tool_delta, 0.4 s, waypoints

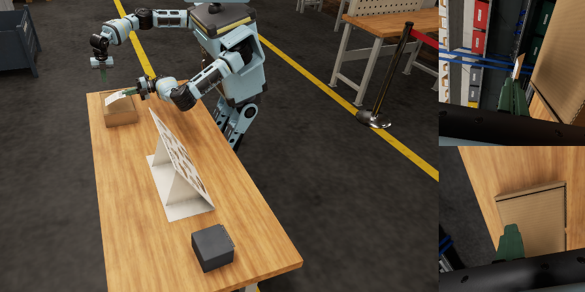R -601 833 1625, -6 100 -2, 93 6 36, 0. L -466 846 1504, -94 14 -33, 13 99 4, 0. Base. Camera 1810, 2 62 79, 100 -3 0

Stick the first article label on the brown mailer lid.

R456493519500500500501 L577544503500497500501 B500500500
